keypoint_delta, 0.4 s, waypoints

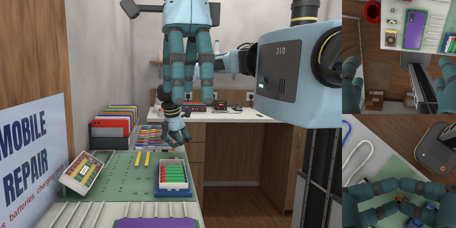R 28 316 910, 16 98 14, 67 0 -75, 0, tips 18 -7 109, 19 6 108, -19 7 109, -19 -8 109. L 20 37 372, 0 100 0, -12 0 99, 112, tips 19 66 131, 19 -66 131, -19 -66 131, -19 66 131. Base. Camera 351, 0 20 98, 100 -1 0

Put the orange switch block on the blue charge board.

R496499489481499506489499517t500501500i500499500m500498499r500502499 L500500500 B500500500
